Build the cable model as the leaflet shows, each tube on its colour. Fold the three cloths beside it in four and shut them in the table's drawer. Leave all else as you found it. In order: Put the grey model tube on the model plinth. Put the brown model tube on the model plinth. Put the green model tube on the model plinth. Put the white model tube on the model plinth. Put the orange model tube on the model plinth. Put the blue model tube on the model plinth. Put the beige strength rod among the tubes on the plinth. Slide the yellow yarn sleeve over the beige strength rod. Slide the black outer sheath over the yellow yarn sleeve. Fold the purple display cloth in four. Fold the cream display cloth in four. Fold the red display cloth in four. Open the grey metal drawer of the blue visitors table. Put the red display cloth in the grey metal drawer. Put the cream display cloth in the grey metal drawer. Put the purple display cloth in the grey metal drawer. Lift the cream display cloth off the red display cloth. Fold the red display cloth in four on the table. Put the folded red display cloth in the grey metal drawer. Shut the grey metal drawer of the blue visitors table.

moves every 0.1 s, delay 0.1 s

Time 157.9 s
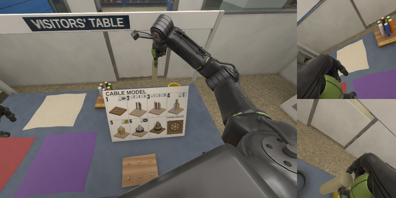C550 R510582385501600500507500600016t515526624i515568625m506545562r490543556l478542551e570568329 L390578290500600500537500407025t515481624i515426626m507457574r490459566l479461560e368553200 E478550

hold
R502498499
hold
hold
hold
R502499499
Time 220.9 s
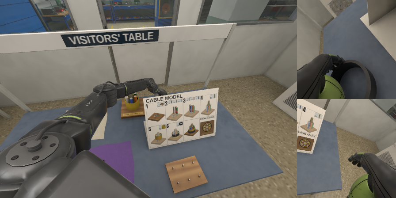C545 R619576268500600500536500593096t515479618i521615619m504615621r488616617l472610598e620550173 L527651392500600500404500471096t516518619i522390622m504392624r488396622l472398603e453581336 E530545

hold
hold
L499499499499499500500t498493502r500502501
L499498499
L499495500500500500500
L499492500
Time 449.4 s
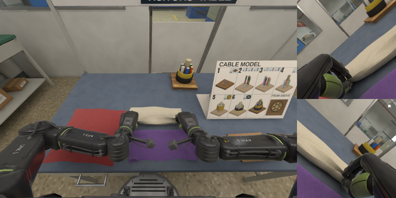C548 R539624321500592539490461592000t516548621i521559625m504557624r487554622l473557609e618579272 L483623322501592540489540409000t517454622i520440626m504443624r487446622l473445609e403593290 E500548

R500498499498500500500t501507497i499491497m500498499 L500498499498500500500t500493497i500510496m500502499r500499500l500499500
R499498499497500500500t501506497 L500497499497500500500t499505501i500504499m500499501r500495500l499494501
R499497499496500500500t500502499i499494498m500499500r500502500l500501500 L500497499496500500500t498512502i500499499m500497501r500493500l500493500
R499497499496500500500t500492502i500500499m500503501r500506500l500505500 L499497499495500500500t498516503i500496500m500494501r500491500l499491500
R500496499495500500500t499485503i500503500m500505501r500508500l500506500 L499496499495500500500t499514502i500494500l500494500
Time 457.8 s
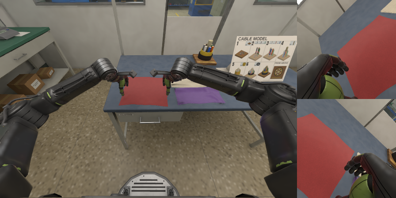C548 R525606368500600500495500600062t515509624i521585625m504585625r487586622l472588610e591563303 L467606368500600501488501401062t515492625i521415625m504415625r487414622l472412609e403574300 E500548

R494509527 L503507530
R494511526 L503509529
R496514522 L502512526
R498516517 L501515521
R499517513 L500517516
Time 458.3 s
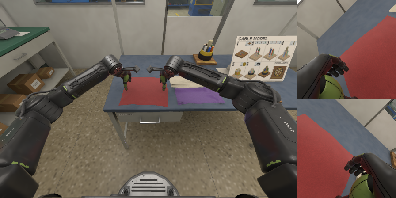C548 R522613381500600500496500600062t515509624i521585625m504585625r487586622l472588610e582566306 L469611384500600501488501401062t515492625i521415625m504415625r487414622l472412609e412575304 E500548

R499516511 L499517512
R499514508e490504503 L499516509
R500513505500501500500 L499514506
R500511502 L500512503
R500510500 L500510501
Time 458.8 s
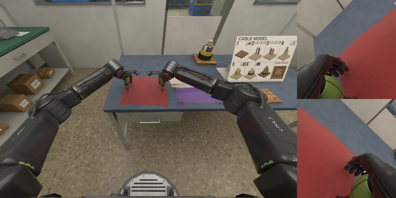C548 R522621387500600500497500600062t515509624i521585625m504585625r487586622l472588610e578569307 L469621390500600501488501401062t515492625i521415625m504415625r487414622l472412609e416578305 E500548

R500507499 L500507499
R500504499 L500505499
R501502499
hold
hold
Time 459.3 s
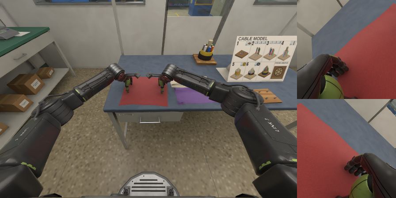C548 R522625387500600500497500600062t515509624i521585625m504585625r487586622l472588610e577570307 L468624390500600502488502401062t515492625i521415625m504415625r487414622l472412609e417579304 E500548

R500498499
hold
hold
hold
R501498499
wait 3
R500499499
R500501499 L500501499
R500502499 L500502499
R500502498 L501502499
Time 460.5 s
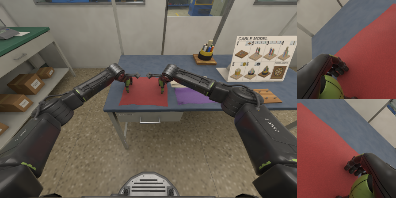C548 R522625387500600500497500600062t515509624i521585625m504585625r487586622l472588610e577571307 L468625390500600502488502401062t515492625i521415625m504415625r487414622l472412609e417580304 E500548

R500502498 L501501499
R500502499 L500502498
R500502499 L500503498
R500503499t501499500
hold
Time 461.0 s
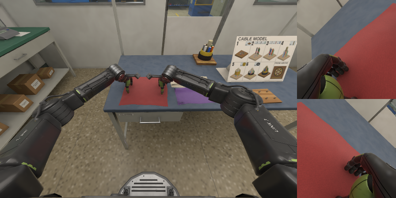C548 R522626387500600501497499600062t515508624i521585625m504585625r487586622l472588610e577571307 L469625391500600502488502401062t514491624i521415625m504414625r487414622l472412609e417580305 E500548

Lt501501500
hold
Rm500501500
Rm500501501 Lm501500500
hold
Rm500502501
hold
Lt502501500
hold
Lm499500500
Rt501505500i500498500m500499500r500494500l501494500 Lt501496500i500503500m499501500r500506500l500506500
R501503497t501512500i500494500m500497500 L500503497t501488500i500507500m500503500
R501503496t501520498i500490499m500495499 L500503496t501480498i500511499m500505499l500505500
R501503495t502524497i500488499m500492499r500496500l500497499 L499503496t502475497i499512499m500507499r500503500l500503500
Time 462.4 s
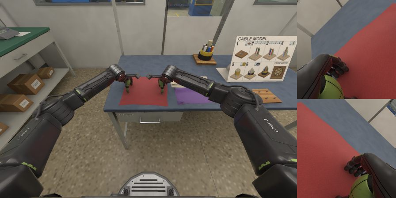C548 R522626387500600501497499600055t515513624i521582625m504583625r487581622l473582610e577571307 L469625390500600502488502401056t515488624i521419625m504416625r487419622l472418609e417580305 E500548

R500503496t502522496i500488499m500491499r500494500l500495500 L499503496t502478496i499511499m500509499r500505500l500505500
R501502496t501511498m500492499r500492500l500493500 L499502496t501488498m500508500r500508500l500508500
R501502495500500500500t499502500m500493500r500491500l500492500 L499502496t500498500i500505500m500507500r500509500l500509500
R501502495t499496502i500497500r500492500l500492500 L499502496t499504501m500505500r500508500l500508500
R501503495500500499500t499495502i500499500r500495500 L499502495t499505502l500504500
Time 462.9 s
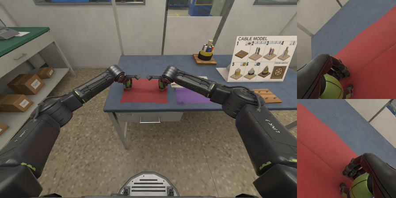C548 R522626385500600501497499600021t516535621i521569624m504571624r487571622l473573609e579572306 L469625389501600502488502401021t516465621i520432624m504427624r487429622l472427609e416581304 E500548

R501503496t499492502i500502501m500501501r500501500l499500500 L499503495t499508502i500498501m500500501r500499500l500499500
R501503495t499491502m500501501r500503500l500503500 L498503496t499508502i500497501m500500501l500497500
R501503495t499490502i500503501r500504500l500504500 L498503496500500501500t499509502r500497500l500497500
R501504495500500500500t500498501i500501500r500497500l500497500 L499503495t500502501i500499500m500500501r500504500l500503500
R501504495t500504500i500497500m500499500 L499504495t500496500i500503500m500501500
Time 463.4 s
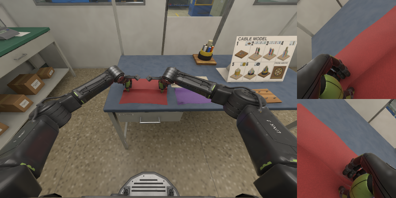C548 R522626384500600502497498600028t515528623i521571625m504571625r487571622l473573609e580572306 L468625388500600503487503401028t515472623i521430625m504429625r487429622l472427609e414581303 E500548

Rt501508498i500494499m500498499 L499504496t501490498i500506499m500503499
Rt501507498m500497499r500498500 Lt501490498i500507499l500502500
Rt501504499r500498500l500498500 Lt501494498i500504499r500501500l500502500
Rt500499501i500499500m500499500 Lt500500501i500501500r500502500l500503500
Rt500496502i500501501 Lt499504502i500499501
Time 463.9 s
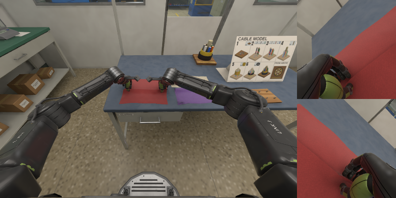C548 R522626383500600503497497600017t516536622i521566624m504568624r487566622l472568609e580572306 L468625387500600503487503401013t516462621i521436624m504431624r487434622l472432609e414581303 E500548

Rt500495502r500499500 Lt499506502i500498501m500500501
Rm500500501r500499500l500499500 Lr500502500l501502500
Rr500498500l500498500 Lm500501501
Lt500505501
Rt500498501m500499500 Lt500503501
R501503497t500502500i500497500m500498500 L499503497500500500500t500498500i500502500m500501500
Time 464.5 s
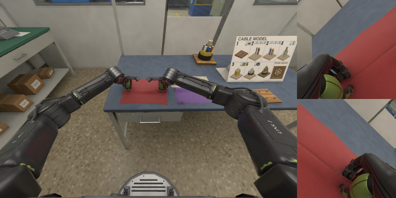C548 R522626383500600503497497600019t516534623i521567625m504568625r487563622l472565609e580572306 L468625387500600503487503401018t515466623i521435625m504432625r487437622l473435609e414581303 E500548

Rt500506498i500495499m500497499 L499503496t500495499i500503499m500502499
R502503496501500500500t501513496i500491498m500495499r500499500l501499500 L499503496500500500500t501488497i500507499m500504499
R502502496t501516494i499490497m500494498r500498500 Lt502485495i500509498m500505499r500501500l500501500
R501502496l500498500 L499502497501500500500t502487495i500508498m500505499
Rt501509497i499494498m500496499r500498500l500498500 L498502496t501491496i500506498m500504499r500503500l500503500
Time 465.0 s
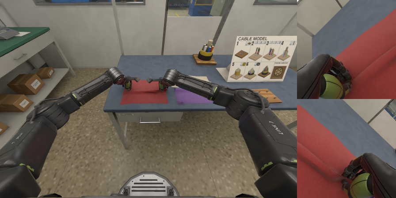C548 R522626382500600504497496600001t516545620i521560623m504562624r487562622l473564609e581572305 L468625386501600505487505401000t517453619i521442623m504437624r487438622l473436609e412582302 E500548

R501502496501500499500 L498502496m500503500
R501502496i500493499r500498500l500498500 L498502497i500505499
R502502496t501509496i500492498m500497499 L498502497501500500500t501494498i499506498m500502500r500502500l500502500
R502503496500501500500m500496499r500498500l500498500 L499502496m500502500
Rt501510496i500491497 L499502496t501494498i499507498r500502500
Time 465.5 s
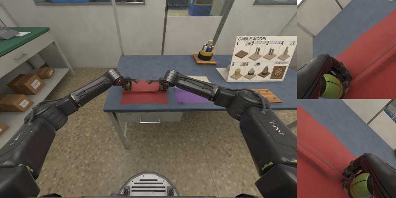C548 R522626381500600506497494600000t516546620i521560624m504561624r487559622l472561609e583573305 L468625385502600506487507401000t516451619i521442623m504441623r487441622l473440609e411583301 E500548

R501503497500500500500 L498502497500499501500t501493498m500502500l500501500
R501503497r500499500l500499500 L498503498i500508498r500502500l500502500
Rm500496499 Lt501492497m500502500
Rr500499500l500499500 L498503498500500500500i500509497r500502500l500502500
Rt501511495 Lt502492496i499510497m500502499
